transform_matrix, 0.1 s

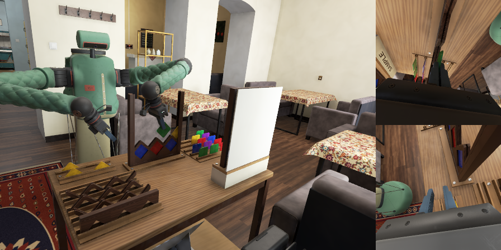R 823 -45 133, -9 61 -79, 99 15 0, 24. L 874 198 181, -6 38 -92, -99 -16 0, 2. Base. Camera 1873 -272 554, -81 50 -31, 50 86 8
right matrix: -0.117 0.989 -0.086 0.823 0.782 0.145 0.606 -0.045 0.612 0.003 -0.791 0.133; gripper: 0.024
left matrix: 0.144 -0.988 -0.058 0.874 -0.913 -0.156 0.378 0.198 -0.383 -0.001 -0.924 0.181; gripper: 0.002
base: 0.000 0.000 0.000

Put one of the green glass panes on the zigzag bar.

right matrix: -0.108 0.989 -0.098 0.841 0.754 0.146 0.640 -0.096 0.648 -0.005 -0.762 0.121
left matrix: 0.136 -0.989 -0.057 0.880 -0.910 -0.147 0.388 0.196 -0.392 -0.001 -0.920 0.166; gripper: 0.000
